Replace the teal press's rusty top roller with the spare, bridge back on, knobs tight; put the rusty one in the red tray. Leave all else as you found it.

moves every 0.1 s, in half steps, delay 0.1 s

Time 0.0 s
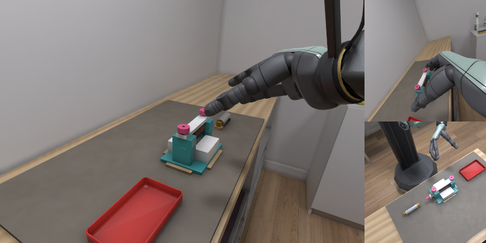C524 R520529341427554542547494588115t519487648i527625649m505626650r484626645e628540292

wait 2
Ri501500500m501500500r500488501
Ri502500500m502500500r500451492
Ri503500500m502500500r502430465
Rm502500500r503442438
Rr503474446
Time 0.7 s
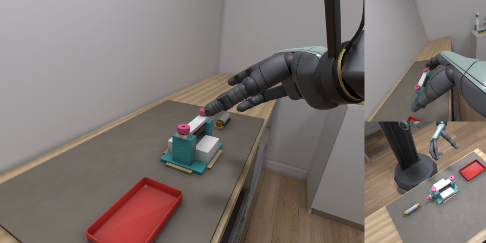C524 R520529341427554542547494588115t519487648i530625649m507626650r484562623e627540292

Rr501495471
Rr500500491
Ri500499500
R497502503498500496500t500504501i500494501m500496500
R492504507495500493500t500507501i500491501m500493500
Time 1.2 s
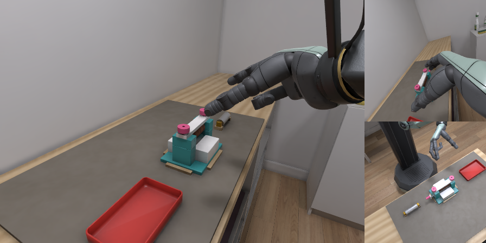C524 R520529341428555542547494588115t520488648i530622650m508625650r486549580e627540292

R485508517488502486500t500510501i500489500m500490500
R476514527482502477500t500510500i500490500m500490500
R469516534477502470500t500510500i500490500m500489500
R467514537476504467500t500510500i500490500m500489500
R466516538476504467500t500510500i500489500m500489500
